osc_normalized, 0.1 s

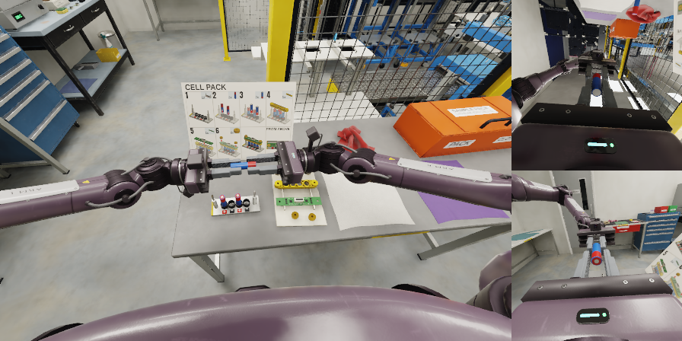R 436 -27 241, -1 100 0, 100 1 0, 25. L 436 12 239, 1 -100 0, 100 1 0, 17. Base. Head -6 53. Camera 130 -7 624, 60 -6 -80, -10 -100 0

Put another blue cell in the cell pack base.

[0.000, 0.000, 0.000, 0.000, 0.000, 0.000, 0.27, 0.000, 0.000, 0.000, 0.000, 0.000, 0.000, 0.97, 0.000, 0.000, 0.000, 0.000, 0.000]
